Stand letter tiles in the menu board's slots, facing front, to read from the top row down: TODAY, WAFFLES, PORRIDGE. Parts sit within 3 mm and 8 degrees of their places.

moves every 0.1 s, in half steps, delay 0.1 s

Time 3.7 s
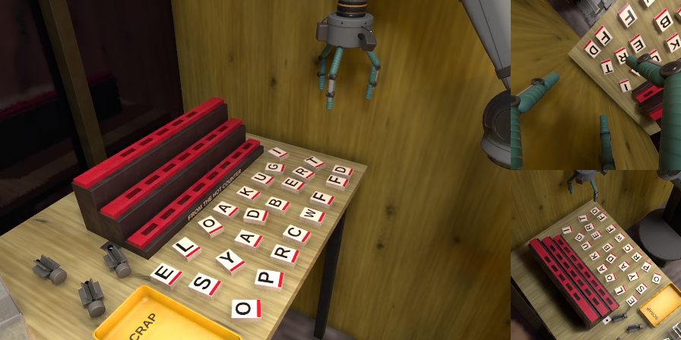C533 R553592476500600500450500413128e585506428

R500542500e500540500
R500540500e500540500
R500538500e500540500
R500538500e500540500
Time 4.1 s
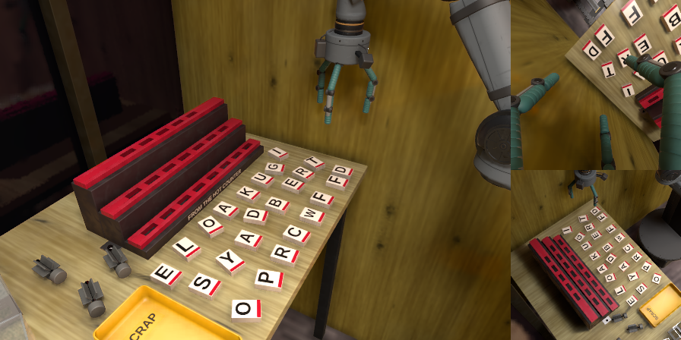C533 R553601476500600500450500413128e585515428

R500542500e500540500
R500540500e500540500
R500540500e500540500
R500540500e500540500
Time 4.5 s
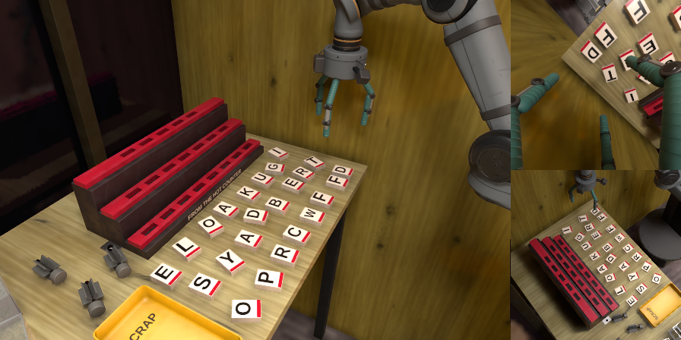C533 R553611476500600500450500413128e585524428

R500538500e500540500
R500538500e500540500
R500540500e500540500
R500540500e500540500
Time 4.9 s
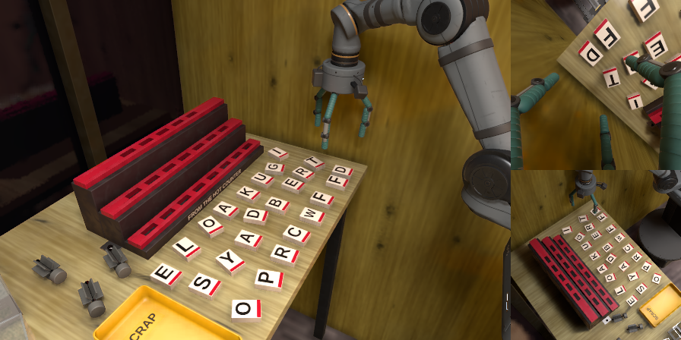C533 R553620476500600500450500413128e585533428

R500540500e500540500
R500536500e501540498
R500530500e501540498
R500522500e501530498
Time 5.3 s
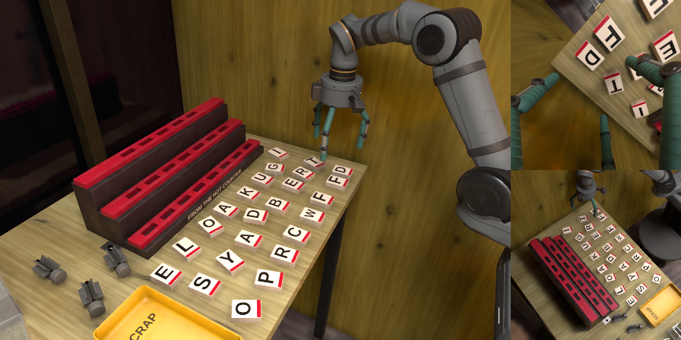C533 R553628476500600500450500413128e585542428

R500512500e500516500
hold
hold
hold
hold
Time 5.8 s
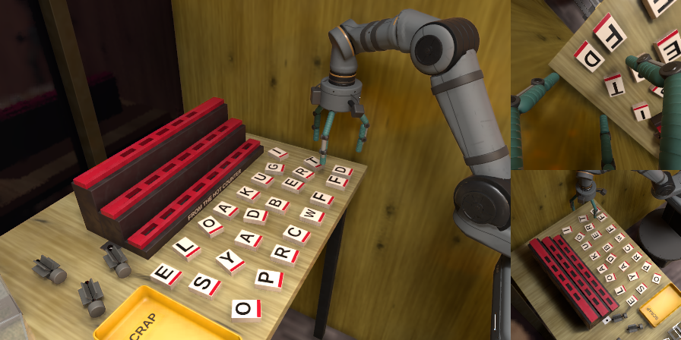C533 R553630476500600500450500413128e585546428

R500502500500502500460
R497502501501510503460
R494502501501520503460
R491504504500530504460
R487506506501534506460
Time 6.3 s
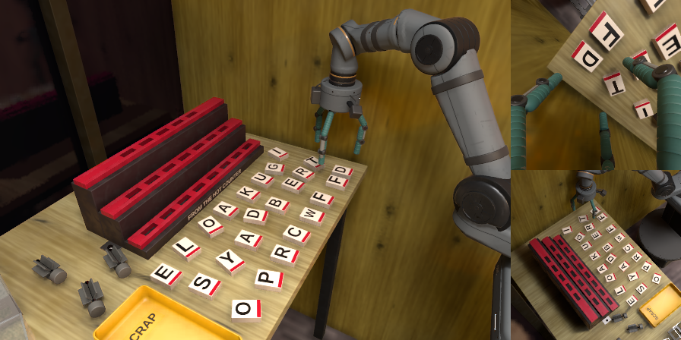C533 R552631476499600500446500416119e585546428

R486504507501534506460
R485502505501534506460
R482502505501536506466
R482502505502536504500
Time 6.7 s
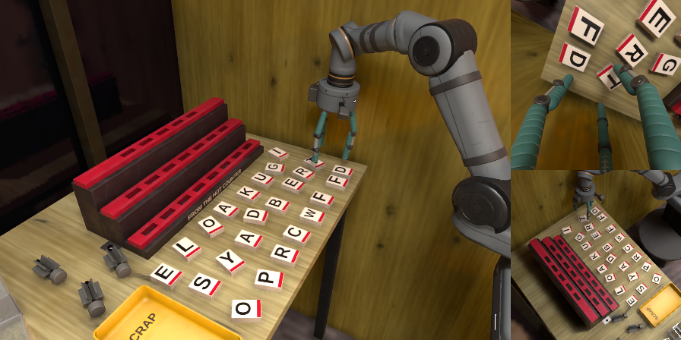C533 R549631478495600502424497435080e584547428

R483498504502534504500
R483496504501534506500
R485494505501536506500
R486494503502536504500
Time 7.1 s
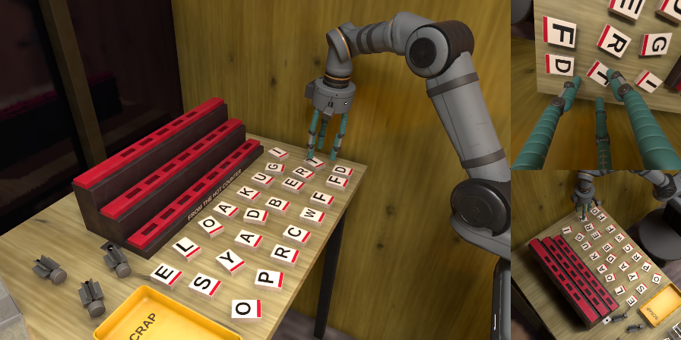C533 R545631479492600504409495458055e582547426

R486494500502534504500
R487492501501534506500
R486492503500534504500
R488494504501536503500
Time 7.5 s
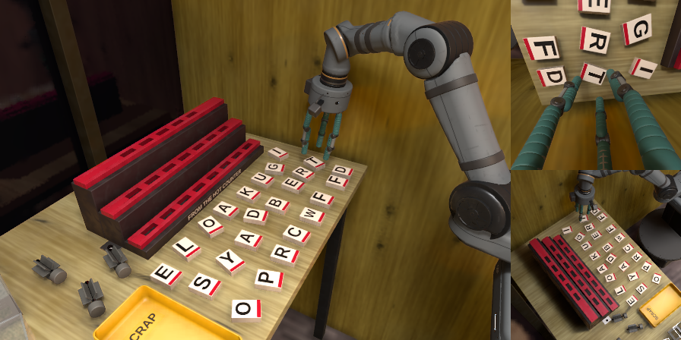C533 R542629479490599508402492484055e581547424

R486496500501536503500
R486494500500534504500
R489496502500534504500
R489500502498536503500
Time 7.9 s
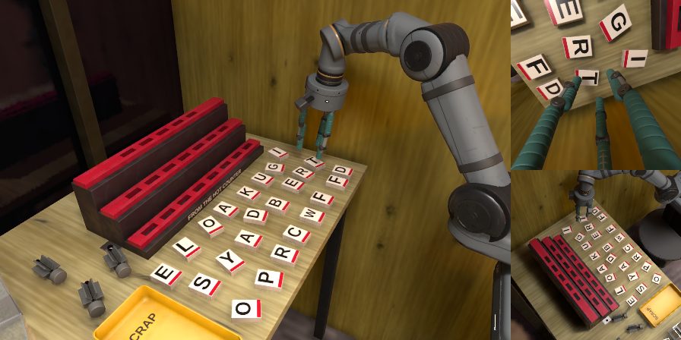C533 R539628480490599510401489512055e579548423

R488502500498536503500
R490506501500534504500
R494510501500534504500
R498510503498536503500
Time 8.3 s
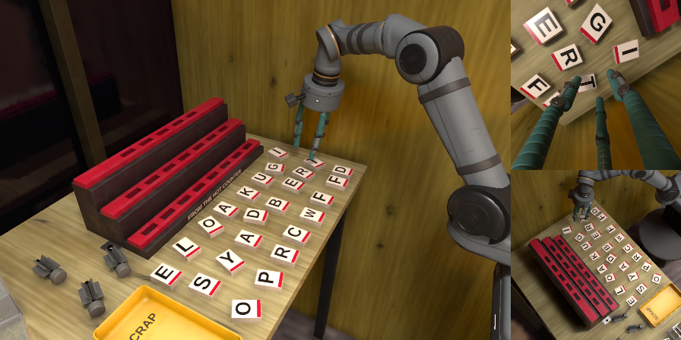C533 R537629480490599512409486538055e577549423

R500510504497534505500
R501508503498534506500
R503506502498534506500
R501504503498534506500
